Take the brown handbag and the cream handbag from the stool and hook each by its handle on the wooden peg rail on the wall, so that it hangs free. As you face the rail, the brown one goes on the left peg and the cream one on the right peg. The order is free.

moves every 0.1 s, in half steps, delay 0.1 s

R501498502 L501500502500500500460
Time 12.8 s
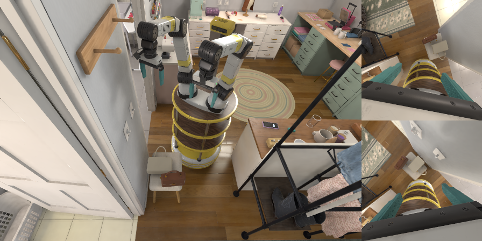C550 R464654455500600500414500552110e498612533 L531653415500600500414500552110e583612481

L497512502498498504460
L490530503495494506460
R502500503 L481556501492490513460
L470580499492486523460
L464598498491480529466
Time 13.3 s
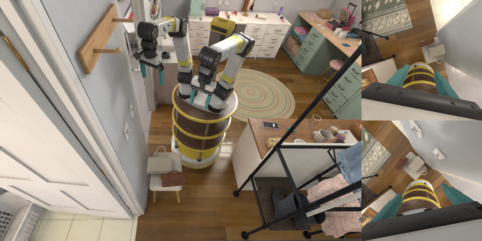C550 R464654456500600500414500552110e498612533 L527663415493600496412495547060e587611484

L460608499490478534500
L457614498490478534500
L457614498491476533500
L457614501490476531500
L458614500492474530500
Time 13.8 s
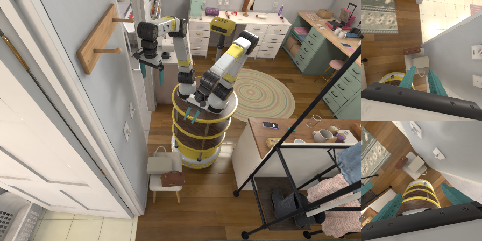C550 R464654455500600500414500552110e498612533 L515694414466593483409472529036e594610491

L460614502492474527500
L460614502493474525500
L465602503495476521500
L474582501496480515500
L478572501494482512500
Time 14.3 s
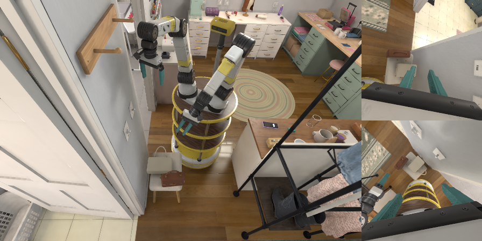C550 R464654455500600500414500552110e498612533 L505724414452582469412453510036e587611484

L477578502494480512500
L471594504495476513500e447538398
L465606505494472512500e416556388
L461612508493470510500e391574388
L465614505490468507500e373594396
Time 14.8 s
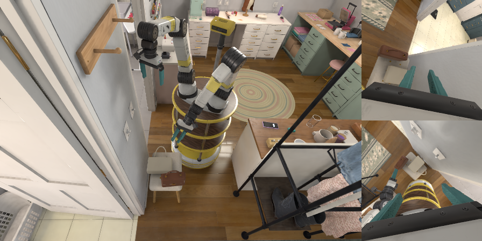C550 R464654455500600500414500552110e498612533 L497747414452576456417444495036e573620461

L465616505488468504500
L466616507486466500500
L466614507482464496500
L467612506479464491500
L472610505474464487500
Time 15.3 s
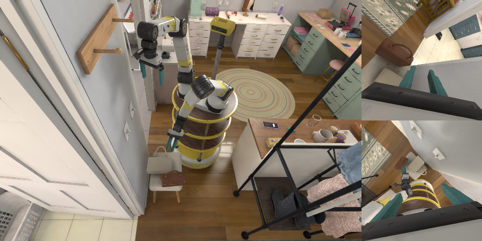C550 R464654455500600500414500552110e498612533 L487782415472567432423442474036e535650441

L475602506470464482500
L480590502467466477500
L482576498464472477500e412650562
L484564494463478475500
L489554491462482473500
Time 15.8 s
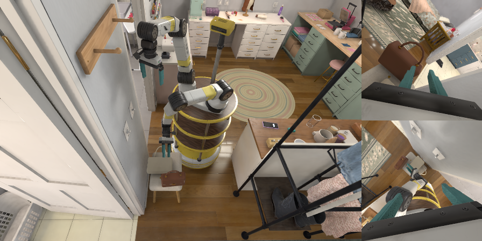C550 R464654456500600500414500552110e498611533 L482805415504548412422447467036e501690454

L492544489460486472500
L493534483460490472500
L493526480464494477500
L496518481470498482500
L497512482476500487500
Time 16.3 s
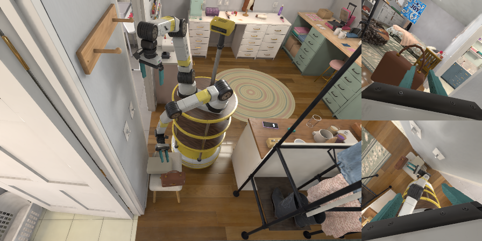C550 R464654456500600500414500552110e498612533 L480818411526507404413459474036e494728470

L498506487484502494500
hold
hold
hold
L500498500500500500500
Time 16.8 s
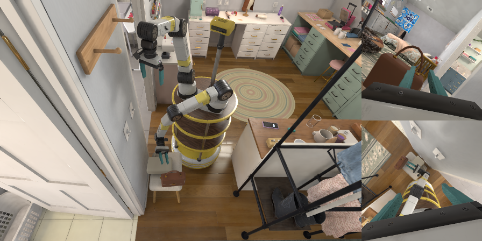C550 R464654456500600500414500552110e498612533 L479819409525496403411460478036e496740475

hold
hold
hold
hold
L503498500
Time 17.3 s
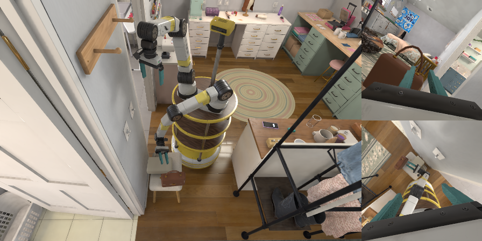C550 R464654456500600500414500552110e498612533 L479819409525496403411461478036e496740475

hold
L503498500
hold
L503498500
hold
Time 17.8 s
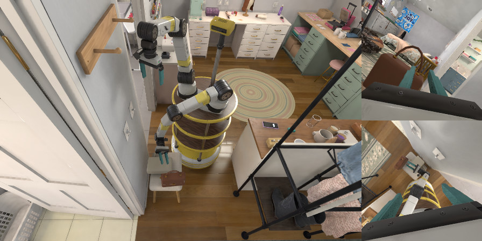C550 R464654456500600500414500552110e498612533 L479819409525496403411461478036e496740475

L505498489
L508498473
L514498454
L519498440
L519496433
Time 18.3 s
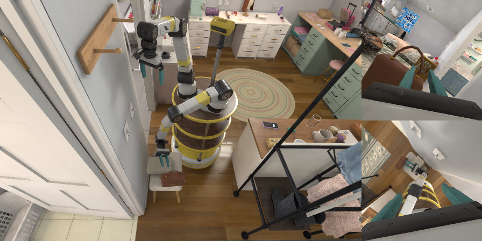C550 R464654456500600500414500552110e498612533 L481819401525496403411461478036e497740471

L519496433
L517496441
L516496450
L514498461
L509496471
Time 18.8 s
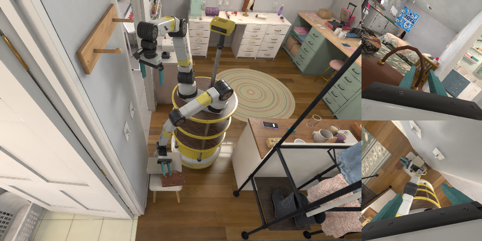C550 R464654456500600500414500552110e498612533 L486818385525496403411461478036e501740463

L504496482
L503498493
hold
hold
L501498502500498500464
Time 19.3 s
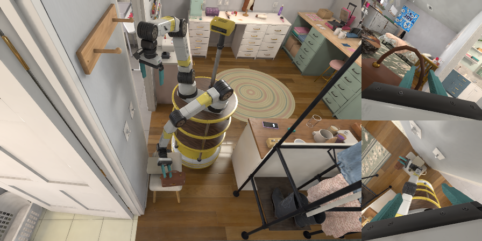C550 R464654456500600500414500552110e498612533 L486818381525496403411461478036e502740460

hold
hold
hold
hold
hold
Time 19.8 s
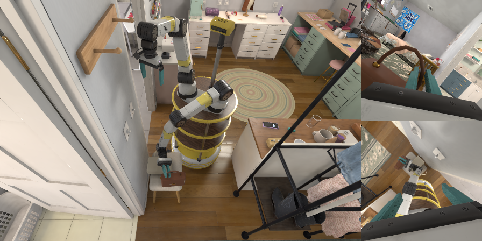C550 R464654456500600500414500552110e498612533 L486818381526496404411461477010e502740461

hold
hold
hold
L501484502
L501466502
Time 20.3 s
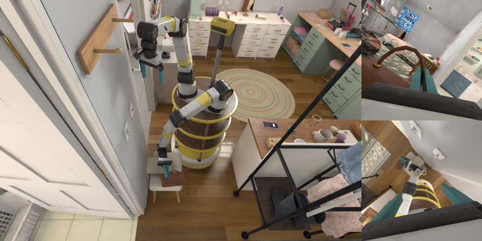C550 R464654456500600500414500552110e498612533 L486818382526496404411462477009e502740461

L498442501498504501500
L496422501500510500500
L493406500500516500500
L492398499499522498500
L490394500499526498500
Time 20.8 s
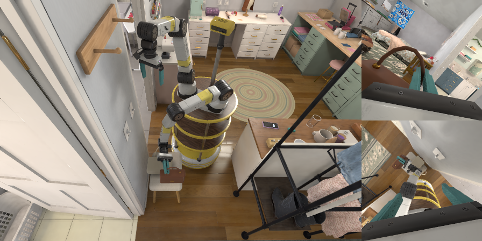C550 R464654456500600500414500552110e498611533 L485799382516497401409460487009e498720458

L488392501499528498500
L488392501499530498500
L488392501497532500500
L488392501497532500500
L487394502499532498500
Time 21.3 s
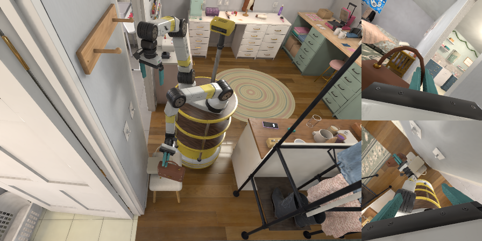C550 R464654456500600500414500552110e498612533 L481770382486497401410459514009e499688460

L488394504499534498500
L490392503497534500500
L492392503497534500500
L492392506499536498500
L492394506499536498500
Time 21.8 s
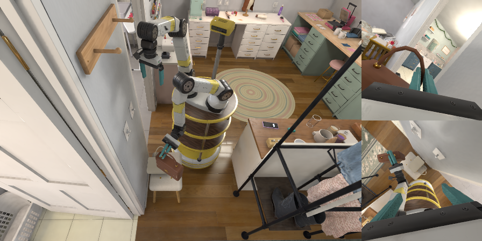C550 R464654456500600500414500552110e498612533 L477741383455497411419459543009e509660462

L495394506497536500500
L495392506497536500500
L496392508496534498500
L497392510496534498500e586430515
L497392510497534500500e588436516
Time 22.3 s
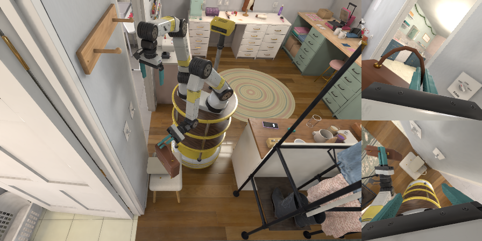C550 R464654456500600500414500552110e498612533 L475715385430496429436459565009e531635464

L497390510497532500500e590444517
L499390508497532500500e587452519
L499390508497532500500
L498392511497530500500
L499390513496526501500
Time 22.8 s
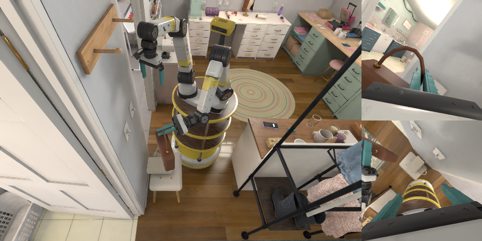C550 R464654455500600500414500552110e498612533 L475683388410496456461459582009e557619470

L499390513496524501500
L499392513497524500500
L499392513497522500500
L496392515496514501500
L495392513497506502500
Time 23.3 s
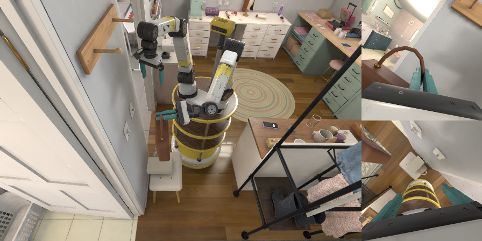C550 R464654455500600500414500552110e498612533 L474654391403497477480459589009e573614476

L493392515
L493392515
L492394516
L493394517
L493394517
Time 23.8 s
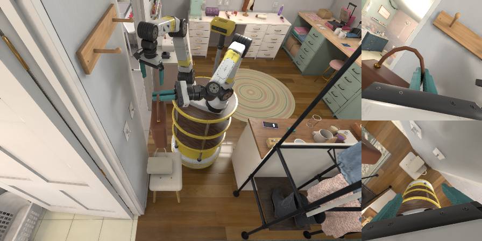C550 R464654455500600500414500552110e498612533 L472625394402496478482459589009e583611483

L491394519
L490394517
L488394518
L488396518
L486398518
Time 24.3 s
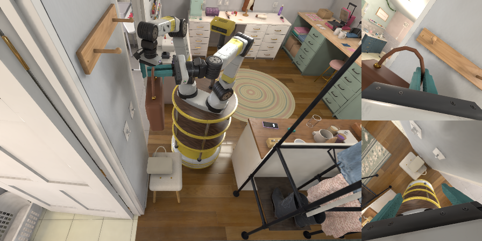C550 R464654455500600500414500552110e498612533 L469596398402496478482459590009e586611485

L483406514
L483420510498500504500e460504492
L487440506
L490458507
L497476502
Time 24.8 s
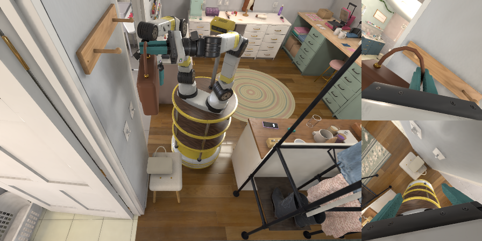C550 R464654455500600500414500552110e498612533 L464575401403495478482459590009e578611484

hold
hold
hold
hold
L502496503
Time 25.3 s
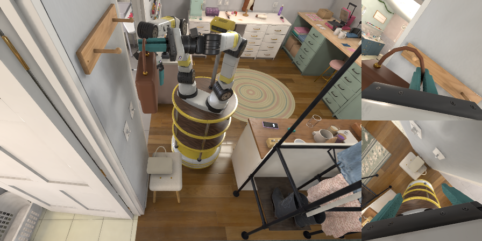C550 R464654456500600500414500552110e498612533 L464574401403494478482459590009e576611483

L503496505497500500500
hold
hold
hold
L482498503497502500500
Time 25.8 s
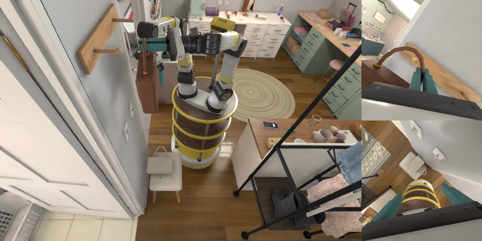C550 R464654455500600500414500552110e498612533 L464574401403495478482460590009e577611483

L462498505496506498500
L441500503495508496500
L431498502494506499500
L429498504496504501500
L436496503
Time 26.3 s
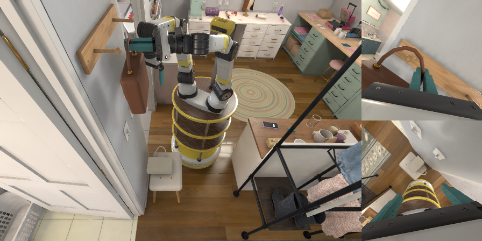C550 R464654455500600500414500552110e498612533 L449574401401496483486463592009e565614478

L441498503
L447502501
L463514497
L484524492
L497524492
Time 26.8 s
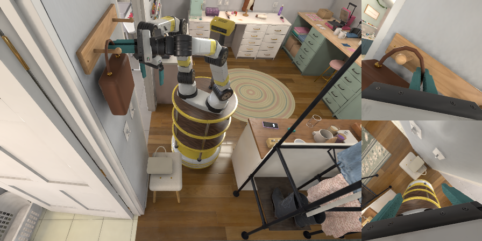C550 R464654456500600500414500552110e498612533 L435577400401496484486463592009e552620472

L503518493
L503510498
hold
hold
L502500503500500500516
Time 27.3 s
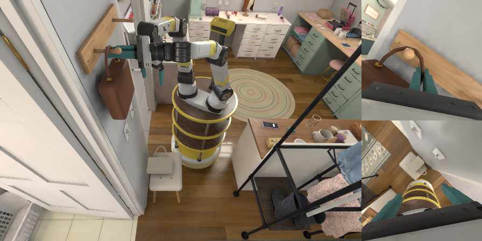C550 R464654456500600500414500552110e498612533 L435580398401496484486463592009e552620472

hold
hold
hold
hold
hold
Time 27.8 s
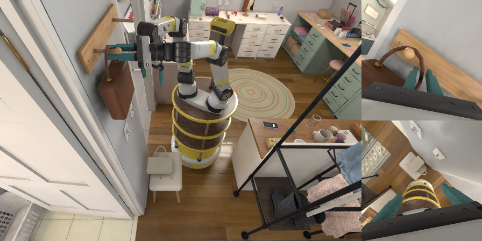C550 R464654456500600500414500552110e498612533 L435580399401496484486463592025e552620472

L506500501
L518500504
L532500507
L549498510
L560500512
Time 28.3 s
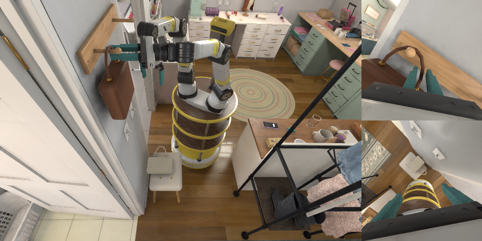C550 R464654456500600500414500552110e498612533 L438581399401495484486463592025e556618474

L564502514
L558502513
L545502508
L531500505
L515500504
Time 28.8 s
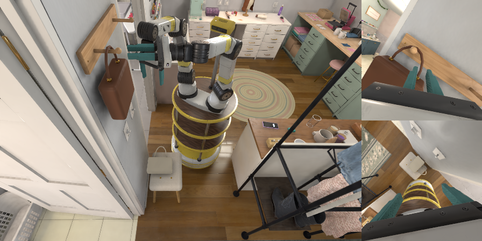C550 R464654456500600500414500552110e498612533 L454581402401495484487463592025e570613480

L505500504
hold
hold
R510502517 L519508509503500500511
R517506534498500501500 L535524515503500498500
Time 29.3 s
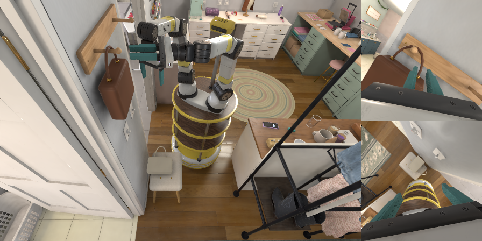C550 R464654456500600500414500552110e498612533 L455582402401496484486463592025e571613480

R525510553497500502500 L538552527494500487500
R533514567498500504500 L530586535484502477500
R538516578498500504500 L518610539475504469500
R540518584498500504500 L511622539472506464500
R541518589497500502500 L503626539472510464500
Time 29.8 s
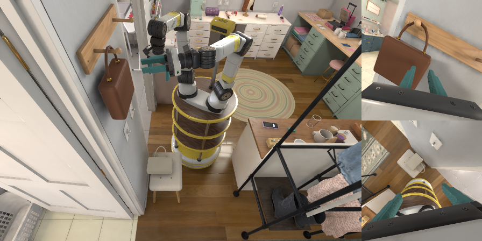C550 R473658473497600498414499552110e504610552 L462603410402512485483479596036e584610486

R542518588497500502500 L501626539472512464500
R542518588498500504500 L499626540471514466500
R542520588498500504500 L501624539472514468500
R544520589497500502500 L499624537474516470500
R542518588497500502500 L498624538474518470500
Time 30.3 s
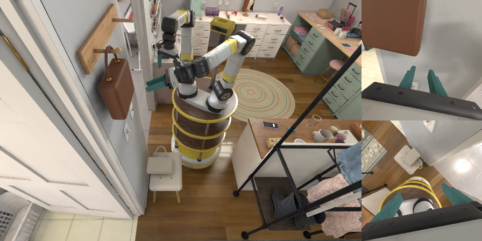C550 R484664497494600494414497552110e514615579 L462639420408539489493510599036e588610489

R537516577500500503500 L497624537473520472500
R532514566500500503500 L497624537473522472500
R525510549 L497626534476522473500
R516506533 L497622537477524475500
R509502516 L497622534475526476500
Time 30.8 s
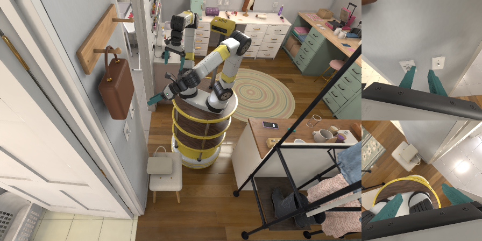C550 R492668515491599492415496552110e522626599 L460674430420559495518533593036e582610487

L497622534477526477500
L497622534478526476500e441508493
L498622536479528478500e435512492
L498622536479530481500
L499622533479528481500
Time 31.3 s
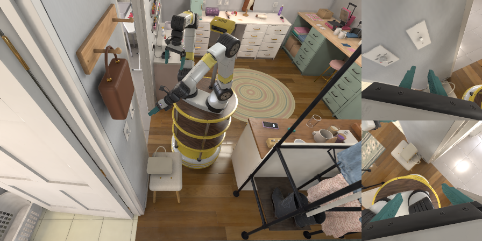C550 R493668516491599493415496552110e523627601 L459709439433575500550544575036e567612484

L500622534481530479500
L500620534482532481500
L499620533483532483500
L499622533483532483500
L500620532483532483500
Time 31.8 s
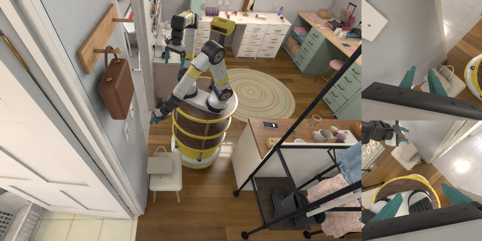C550 R493668516491599493415496552110e523627601 L458743448449586503576544547036e548620478

L500620532484532484500
L500620532484534484500e426562462
L502620530485534486500e427568466
L502618530487534485500e425574477
L502620530487534485500e422580487
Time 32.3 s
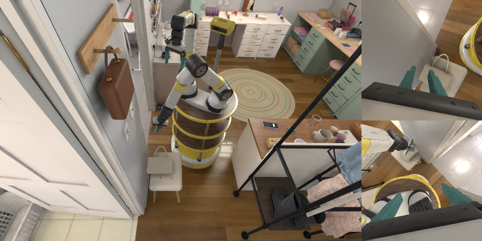C550 R493668516491599493415496552110e523627601 L458777457464593504593535513036e526636469

L501620529488536486500e423586495
L502620528488536486500e424590507
L502618528489536488500e427594518
L502618528489536488500e431600527
L503620525489536488500e435604533
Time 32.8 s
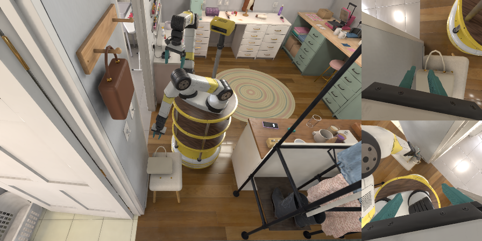C550 R493668516491599493415496552110e523627601 L458811465479598504595522477036e505660470

L502618523491536487500e443608540
L502608520492532489500e454602545
L504594517493528490500
L504568512494522492500
L500542507495516496500
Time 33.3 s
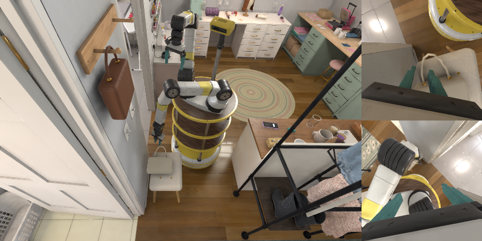C550 R493668516492599493415496552110e523627601 L458842470492600501585508447036e490689482

L501520504
hold
hold
hold
hold
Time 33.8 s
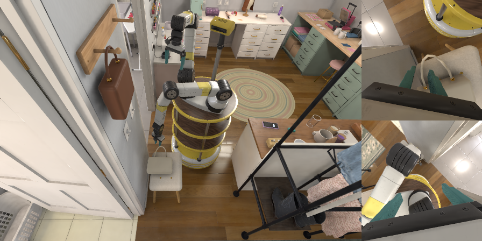C550 R493668516492599493415496552110e523627601 L458846471492600500582506443036e488695485

R504498502
R507498503 L499498498
hold
hold
hold
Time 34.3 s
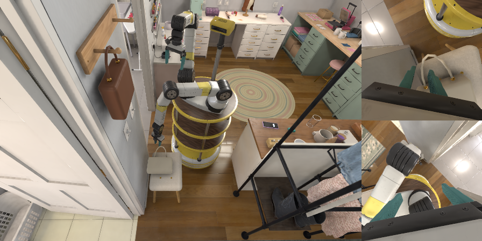C550 R493668516492599493415496552110e523627601 L458846471492600500582506443036e488695485

L502512499
L501528494
L500544493502498499500
L497554492502496499500
L498558494
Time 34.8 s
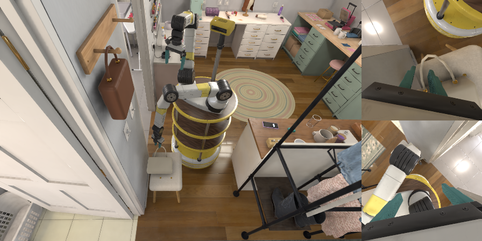C550 R493668516492599493415496552110e523627601 L457853469493600501583506444036e488701484

L498556497
L497550500498500501500
L498544501
L500534500
L499524498
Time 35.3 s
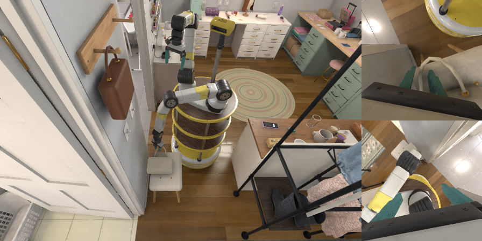C550 R493668516492599493415496552110e523627601 L456868469494600500583505445036e488717486

L500512500
hold
hold
hold
L500498500500500500464
